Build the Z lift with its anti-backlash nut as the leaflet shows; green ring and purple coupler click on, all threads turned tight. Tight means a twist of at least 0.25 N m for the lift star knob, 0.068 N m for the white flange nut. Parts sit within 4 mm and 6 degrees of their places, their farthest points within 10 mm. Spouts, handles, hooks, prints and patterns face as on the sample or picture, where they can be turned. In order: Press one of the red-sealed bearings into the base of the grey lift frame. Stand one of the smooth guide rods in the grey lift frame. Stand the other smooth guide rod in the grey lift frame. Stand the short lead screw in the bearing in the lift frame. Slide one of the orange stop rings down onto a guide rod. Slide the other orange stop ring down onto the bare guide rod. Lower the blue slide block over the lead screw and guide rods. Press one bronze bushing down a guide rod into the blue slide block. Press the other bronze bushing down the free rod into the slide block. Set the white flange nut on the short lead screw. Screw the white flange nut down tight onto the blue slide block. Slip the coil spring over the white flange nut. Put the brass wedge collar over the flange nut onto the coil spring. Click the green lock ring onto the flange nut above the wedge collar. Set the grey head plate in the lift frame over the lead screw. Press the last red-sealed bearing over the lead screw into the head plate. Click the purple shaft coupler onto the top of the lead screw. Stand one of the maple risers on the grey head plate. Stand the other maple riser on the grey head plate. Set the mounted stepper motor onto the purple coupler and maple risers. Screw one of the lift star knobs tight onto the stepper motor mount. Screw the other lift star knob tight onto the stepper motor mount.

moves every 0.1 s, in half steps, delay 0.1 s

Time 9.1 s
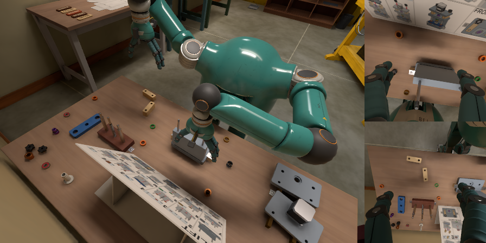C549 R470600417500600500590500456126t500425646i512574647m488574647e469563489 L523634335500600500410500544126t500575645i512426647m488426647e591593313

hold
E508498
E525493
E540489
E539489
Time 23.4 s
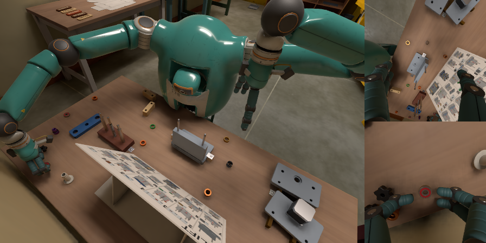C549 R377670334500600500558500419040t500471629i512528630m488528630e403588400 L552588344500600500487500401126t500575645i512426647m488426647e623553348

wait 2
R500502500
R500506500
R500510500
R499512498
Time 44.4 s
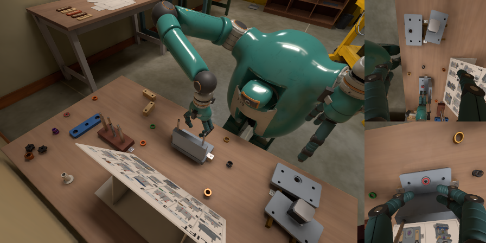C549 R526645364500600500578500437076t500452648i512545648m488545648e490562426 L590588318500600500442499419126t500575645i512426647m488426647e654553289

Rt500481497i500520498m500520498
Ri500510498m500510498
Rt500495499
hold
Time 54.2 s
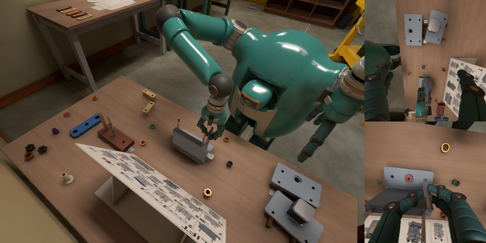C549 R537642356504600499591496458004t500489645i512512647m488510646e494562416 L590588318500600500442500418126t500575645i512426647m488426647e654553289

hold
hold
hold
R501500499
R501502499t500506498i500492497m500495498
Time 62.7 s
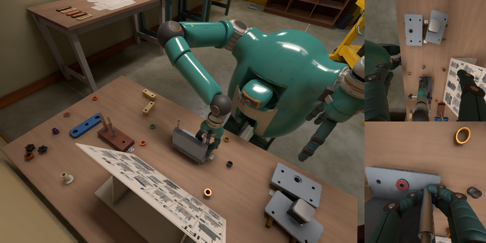C549 R537661355495600500591505459003t500490645i512512646m488509646e496571408 L590588318499600500442499418126t500575645i512426647m488426647e654553289

R497498500i500495499m500498499
R499482499t500504498
R499470499
R500462500t500503499
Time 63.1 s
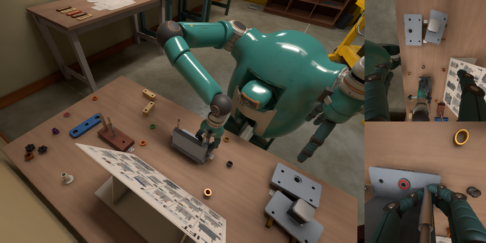C549 R537659355495600502591505459005t500489645i512513647m488510646e496571408 L590588317500600500442499419126t500575645i512426647m488426647e654554289

R500464500m500498499
R500468500
R500468500
R500468500
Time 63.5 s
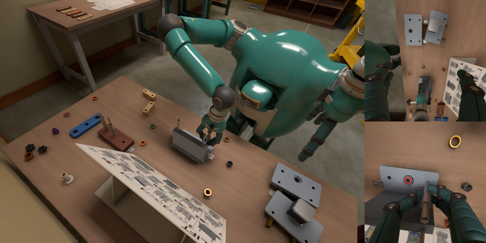C549 R537650355494600502591506459005t500489645i512512647m488510646e497565410 L590588318499600499442499418126t500575645i512426647m488426647e654553289

R501470501t500503498i500496498m500498499
R501482501t500501500i500499500m500499500
Rt500499500i500501500m500501500
R500500500t500498500i500503500m500502500
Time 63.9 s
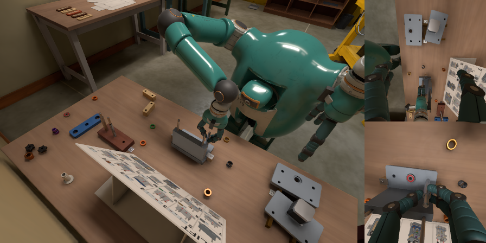C549 R537646355494600502591506459007t500488646i512512647m488511647e497562411 L590588318499600500442499418126t500575645i512426647m488426647e654553289

Rt500497500i500504500m500503500
Rt500496500i500505500m500504500
Rt500495500m500505500
hold
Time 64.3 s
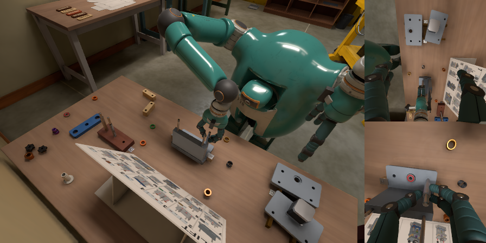C549 R537645355494600502591506459015t500483646i512517647m488515647e497562411 L590588318499600500442499418126t500575645i512426647m488426647e654553289

Ri500501499
Ri500500499
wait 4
R500504500
hold
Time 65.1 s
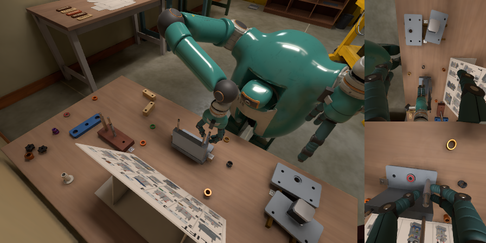C549 R537645355495600502591506459019t500481646i512518646m488517647e497563411 L590588318500600500442499419126t500575645i512426647m488426647e654553289

hold
hold
R500478500
R500450500500502500500t500496500i500504500m500504500
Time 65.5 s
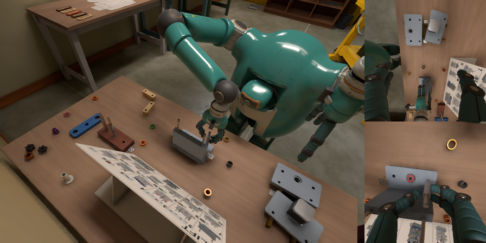C549 R537644355495600502591506459019t500481646i512518646m488517647e497562411 L590588318500600500442500418126t500575645i512426647m488426647e654553289

R499426501500506500500m500505500
R495414503500512500500t500496500i500504500
R479410508499522499500
R460418518499530499500
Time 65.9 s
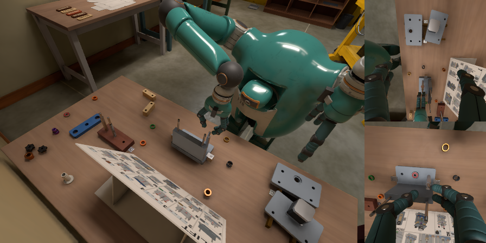C549 R535626356495600502586505450028t500477646i512522647m488522647e497553417 L590588317500600500442499418126t500575645i512426647m488426647e654553289

R438440527499532499500e486472563
R421460531499532499500e484482569
R411480533499534499500
R407494535497534500500
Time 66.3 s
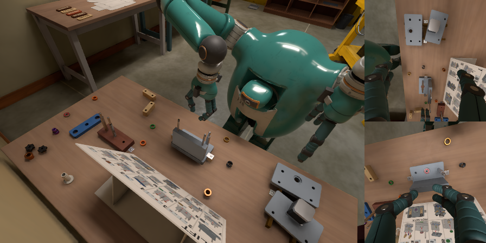C549 R521616362496600501573504432028t500477646i512522647m488522647e495549428 L590588318500600500442499418126t500575645i512426647m488426647e654553289

R408506536500532500500
R408508533500532500500
R410510535500532500500
R415510531499530499500
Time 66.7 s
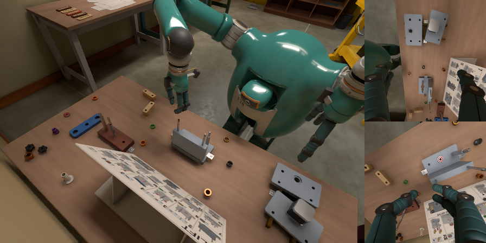C549 R500617370497600502554503416028t500477646i512522647m488522647e491551441 L590588318500600500442500418126t500575645i512426647m488426647e654553289

R431508526497524500500
R450506520499516501500
R474504511500510500500
hold
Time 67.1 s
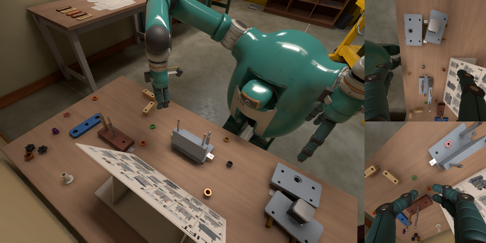C549 R487619375498600501539502408028t500477646i512522647m488522647e489554449 L590588318500600500442499418126t500575645i512426647m488426647e654553289

hold
hold
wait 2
R500498497
hold
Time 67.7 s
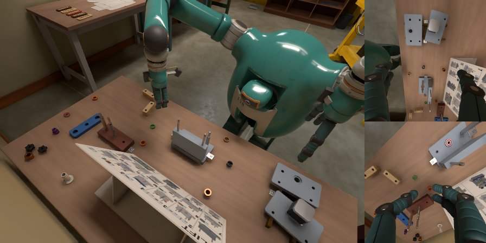C549 R486619375498600501539502408028t500477646i512522647m488522647e489554450 L590588318500600500442499418126t500575645i512426647m488426647e654553289

hold
hold
B499498503
B498492511
B496484522
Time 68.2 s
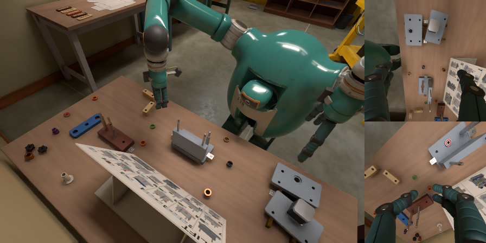C549 R486619374498600501539502408028t500477646i512522647m488522647e488554449 L590589318500600500443500418126t500575645i512426647m488426647e655553291

B494477532
B493472540
B493470543
B493470543
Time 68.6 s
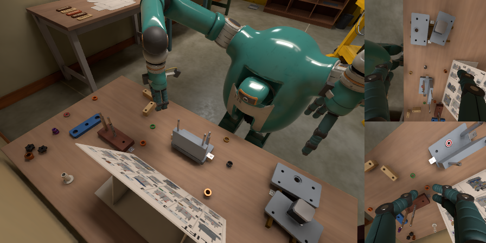C549 R486618372498600501549502413028t500477646i512522647m488522647e479554445 L595588326500600500451499413126t500575645i512426647m488426647e663553307

B494472540
B495477532
B496484522
B498493511
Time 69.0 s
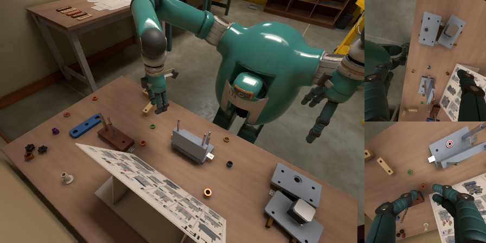C549 R485619368498600501557502418028t500477646i512522647m488522647e472554441 L598588334500600499461499408126t500575645i512426647m488426647e668553320

hold
hold
hold
hold
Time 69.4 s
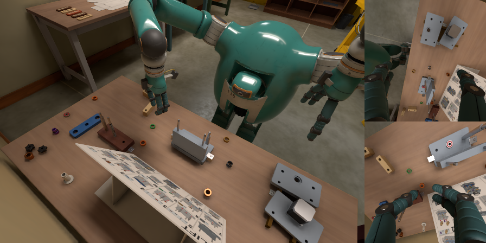C549 R486619367498600501559502419028t500477646i512522647m488522647e471554440 L599588335500600500463500407126t500575645i512426647m488426647e669553322

hold
hold
hold
R480502502500508500500
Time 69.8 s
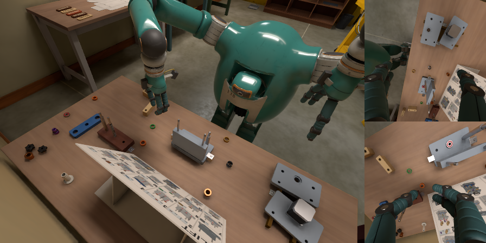C549 R485619367498600500559502419028t500477646i512522647m488522647e471554440 L599588335500600500462500407126t500575645i512426647m488426647e669553322

R453504506500516500500
R431508509499522498500
R418510511499526498500
R410510511499530498500
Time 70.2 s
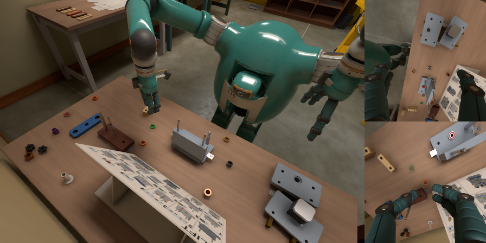C549 R474620369498600500548501412028t500477646i512522647m488522647e469557444 L599588335500600500462499407126t500575645i512426647m488426647e669553322

R408508510500530500500
R404510513500530500500
R406510512499532498500
R406510512499532498500
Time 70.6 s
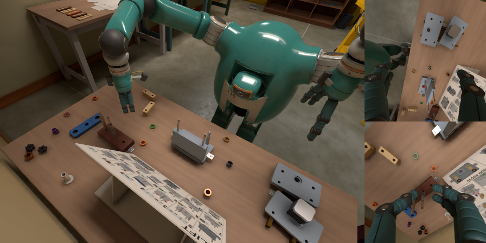C549 R453622372499600501526501403028t500477646i512522647m488522647e468560445 L599588335500600500462499407126t500575645i512426647m488426647e669553322

R408510510498530501500
R410512511498530501500
R416518509500528500500
R440526505500522500500
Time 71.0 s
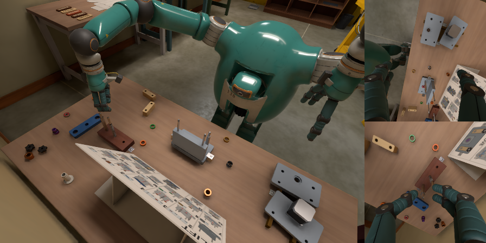C549 R433625374501600500503500400028t500477646i512522647m488522647e467565440 L599588335500600500462499407126t500575645i512426647m488426647e669553322

R465532502501516502500
R487520502499510503500
hold
hold
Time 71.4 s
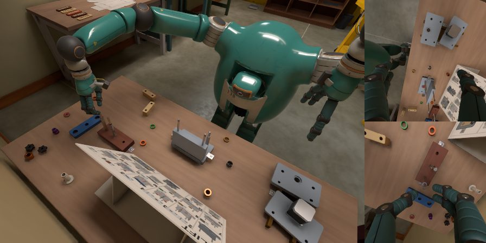C549 R426630375500600500492500400028t500477646i512522647m488522647e467568438 L599588335500600500462500407126t500575645i512426647m488426647e669553322

hold
R498524501
R499550506
R499568506
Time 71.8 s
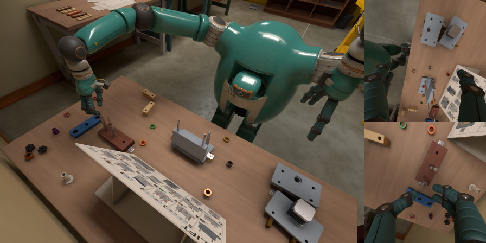C549 R426633375500600500492500400028t500477646i512522647m488522647e467570439 L599588335500600500462500407126t500575645i512426647m488426647e669553322

R498570501e497524495
R500560500e497520492
R500538500500500500500
R500520500
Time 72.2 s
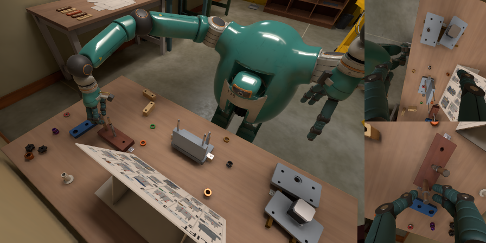C549 R426646376500600500492500400028t500477646i512522647m488522647e466573438 L599588335500600500462499407126t500575645i512426647m488426647e669553323

hold
R502500499
hold
Rt500505500i500496500m500496500
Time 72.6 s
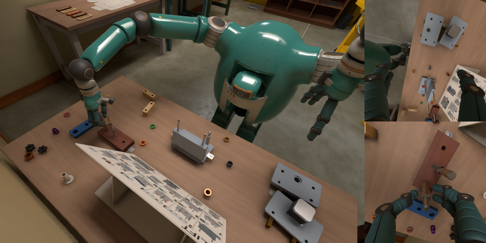C549 R426648376500600500492500400028t500477646i512522647m488522647e466574438 L599588335500600500462499407126t500575645i512426647m488426647e669553322

Ri500495500m500495500
Rt500506500i500495500m500495500
Rt500506500i500495500m500495500
Rt500505500i500495500m500495500
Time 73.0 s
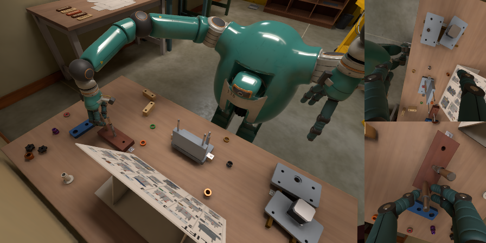C549 R426648376500600500492500400018t500482646i512518647m488517647e466574438 L599588335500600500462500407126t500575645i512426647m488426647e669553322

Rt500505500i500495500m500495500
Rt500505500i500495500m500495500
Rt500505500i500495500m500495500
Rt500501500i500498500m500495500
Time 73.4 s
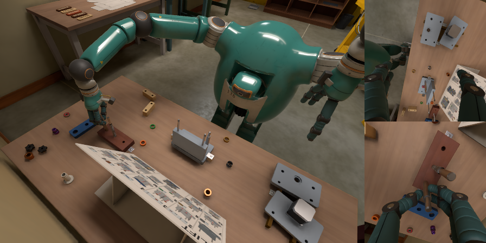C549 R426648376500600500492500400007t500488646i512513647m488512647e466574438 L599588335500600500462500407126t500575645i512426647m488426647e669553322

Rt500503499i500498499m500498499
Rt500506497i500496498m500497498
Rt500510495i500494497m500495497
Rt500509496
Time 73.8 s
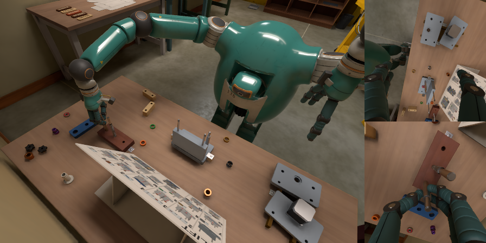C549 R426648376500600500492500400005t500489646i512512647m488511647e466574438 L599588335500600500462500407126t500575645i512426647m488426647e669553322

Ri500493498
hold
hold
R500484500
R503466501500498500500
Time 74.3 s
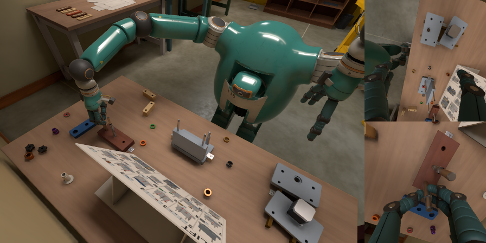C549 R426648376500600500492500400004t500489645i512512647m488510646e466574438 L599588335500600500462500407126t500575645i512426647m488426647e669553322

R507444500500490500500
R519430499500480500500
R548432499500472500500
R577442498500468500500
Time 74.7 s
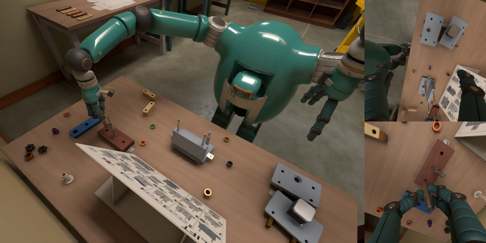C549 R430635376500600500503500400004t500489645i512512647m488510646e466567442 L599588335500600500462500407126t500575645i512426647m488426647e669553322

R594460498500466500500
R600476497500466500500
R601486495502466499500
R601488495502464499500
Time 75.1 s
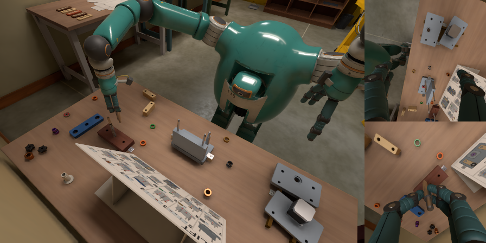C549 R447628375499600500525500403004t500489645i512512647m488510646e467562448 L599588335500600500462500407126t500575645i512426647m488426647e669553322

R604488496502464499500e506480505
R604486496500466500500
R604488496500466500500
R603490494501466497500
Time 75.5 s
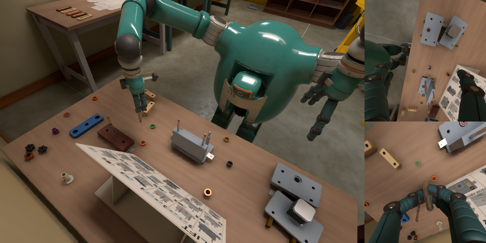C549 R470625374499600500550500413004t500489645i512512647m488510646e468558449 L599588335500600500462500407126t500575645i512426647m488426647e669553322

R601490495501464497500
R601494495502464499500
R601508495502466499500
R596522494500466500500e513494455
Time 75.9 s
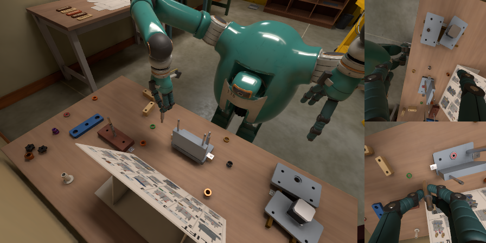C549 R493623373500600500572500430004t500489645i512512647m488510646e470556443 L599588335500600500462500407126t500575645i512426647m488426647e669553322

R580546496500466500500e510506454
R561564497500470500500i500492497m500496499e505520458
R538564498499474498500
R516552501501480497500
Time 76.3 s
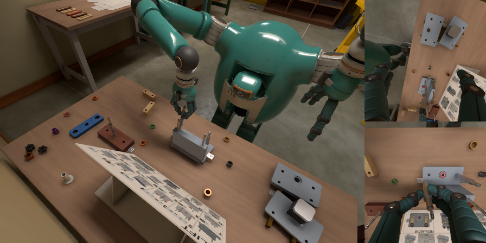C549 R513634372499600500588501453004t500490645i512512647m488510646e472559432 L599588335500600500462499407126t500575645i512426647m488426647e669553322

R503530501
R500510500500496500500
hold
hold
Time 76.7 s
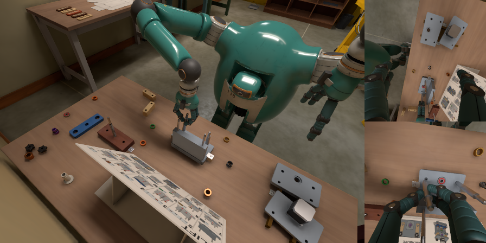C549 R513640372500600500591500459004t500490645i512512647m488510647e471561431 L599588335500600500462500407126t500575645i512426647m488426647e669553322

R500504500499502496500
R502508499500502493500
R500510500499500491500
R500510500497498492500
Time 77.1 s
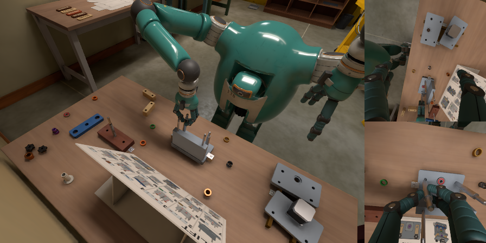C549 R514641372504600500591497459004t500490645i512512647m488510647e470563432 L599588335500600500462500407126t500575645i512426647m488426647e669553322

R500506500499500496500
hold
hold
R500500500
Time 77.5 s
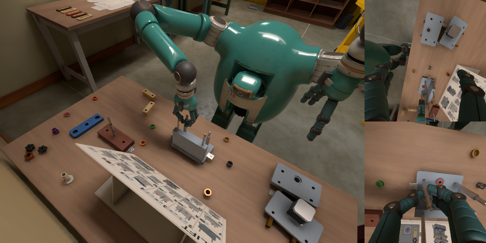C549 R514642372506600500591494459004t500490645i512512647m488510647e470564432 L599588335500600500462500407126t500575645i512426647m488426647e669553322

R500502500
R501506502
R501508502
R500510500
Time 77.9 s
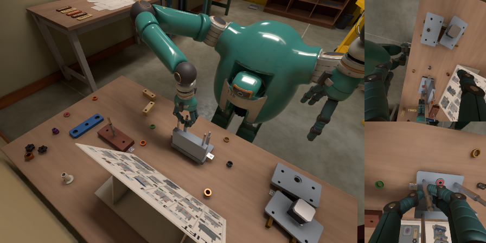C549 R514644372506600500591494459004t500490645i512512647m488510647e470564432 L599588335500600500462500407126t500575645i512426647m488426647e669553322

R500510500t500507497i500492496
R499512498501500504500
R498518501502500510500
R498522501503500515500
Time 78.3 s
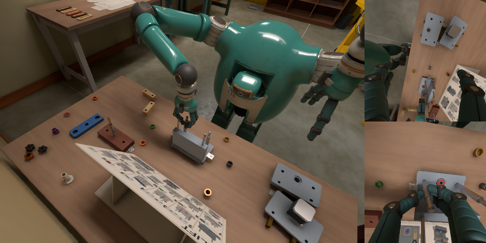C549 R514645371504600499591496459003t500490645i512511646m488510646e470565431 L599588336500600500462499407126t500575645i512426647m488426647e669553322

R498524501504500512500
R498526504503500508500
R498528504
R498522504
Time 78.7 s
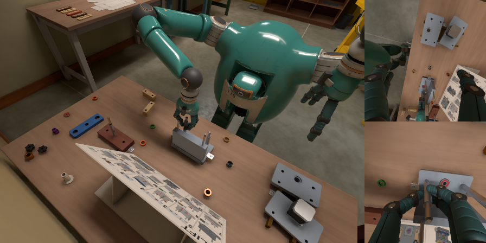C549 R514648371497600501591503459003t500490645i512510645m488510646e472565427 L599589335500600500462500407126t500575645i512426647m488426647e669553322

hold
hold
R499526503t500506498i500495499
R499536503
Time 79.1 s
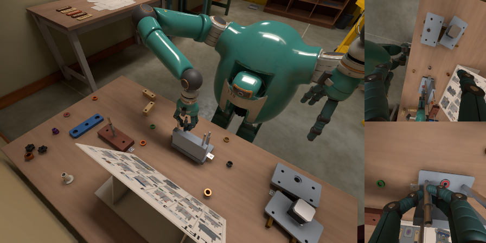C549 R514650371497600501591503459003t500490645i512510645m488510646e472566427 L599588336500600500462500407126t500575645i512426647m488426647e669553322

R499530503
hold
hold
hold
R499512503502500503500
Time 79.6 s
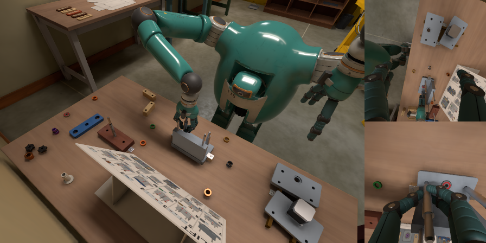C549 R514652371497600501591503459003t500489645i512510645m488510646e471567426 L599588336500600500462499407126t500575645i512426647m488426647e669553322

R499512503505500507500
hold
hold
hold
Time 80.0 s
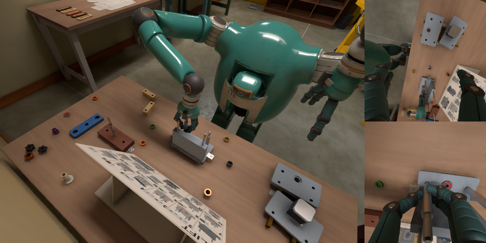C549 R514652371494600502591506459003t500489645i512510645m488510646e472567424 L599588335500600500462500407126t500575645i512426647m488426647e669553322

R498514504
R498520504
R498526504
R498528504
R498526504
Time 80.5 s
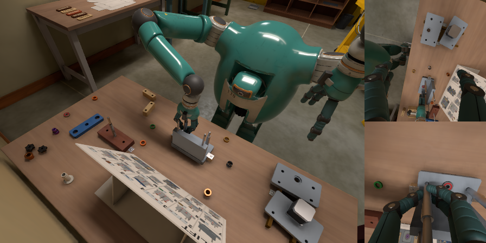C549 R514654371494600502591506459003t500489645i512510645m488510646e472568424 L599588335500600500462500407126t500575645i512426647m488426647e669553322

R498524504
R497524502t500507498i500496500m500496499
R497526502
R497526502
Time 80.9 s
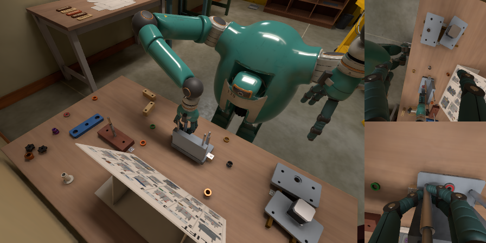C549 R514657372494600502591506459003t500489645i512510645m488509646e472570423 L599588336500600500462499407126t500575645i512426647m488426647e669553322

R495528503
R495528503
R497528502
R497528502
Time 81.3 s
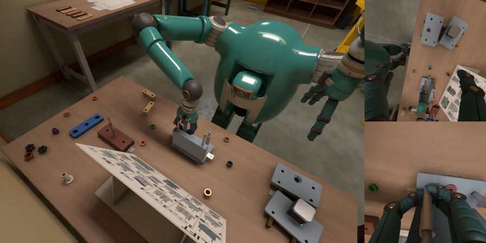C549 R514659372494600502591506459003t500490645i512510646m488509646e472571423 L599588336500600500462499407126t500575645i512426647m488426647e669553322

R497530502
R497530502
R495532503504500502500
R495534503
